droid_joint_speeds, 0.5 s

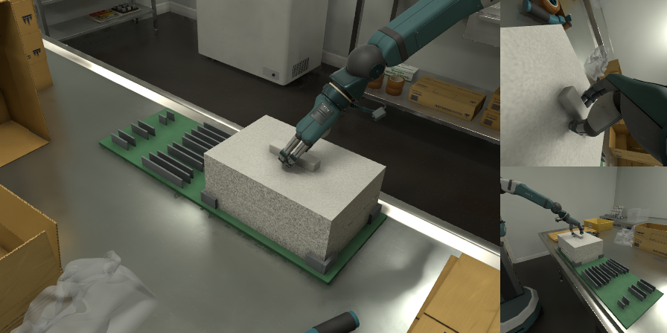R joints -60 58 62 16 -35, 445 664 167, 40 0 -92, 4 100 2, 40, tips 15 19 124, 21 75 125, 5 74 125. Torso joints 732. Base. Camera 43 1378 745, 47 -64 -60, -80 -61 2

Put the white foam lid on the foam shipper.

[0.00, -0.07, 0.02, 0.04, 0.00, 0.56, 0.000, 0.002, 0.000, 0.000, 0.000, 0.002, 0.000, 0.000, 0.000, 0.000, 0.000, 0.000, 0.000]
